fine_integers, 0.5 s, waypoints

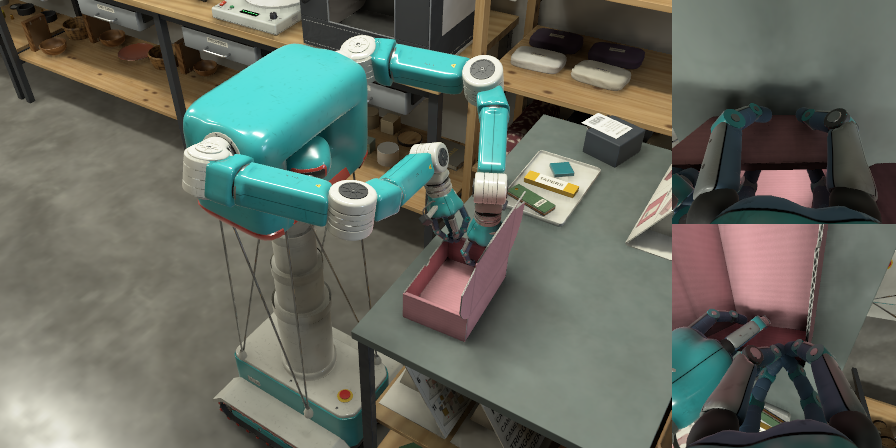R 426 99 82, 34 3 -94, -72 65 -25, 0, tips 0 -7 123, 9 0 123, 0 4 119, -9 0 119. L 498 112 34, 0 2 -100, 67 75 2, 39, tips 0 27 123, 27 0 123, 0 -26 123, -27 0 123. Base. Camera 1000 -1045 1206, -48 59 -65, 80 59 -6
42564,9871,8245,-11788,25460,-1752,0,0,-651,12315,898,0,12319,0,350,11918,-907,0,11944,49772,11211,3446,-11194,-29305,-287,3930,0,2666,12333,2684,0,12303,0,-2605,12262,-2671,0,12310,0,0,0

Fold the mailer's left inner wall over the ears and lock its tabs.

42444,9694,8303,-11916,25662,-1874,2550,0,-2149,12315,2598,0,12419,0,2669,12312,-2708,0,12343,49932,11252,3327,-11190,-29283,-263,3959,0,2660,12336,2631,0,12308,0,-2639,12272,-2634,0,12319,24,0,0
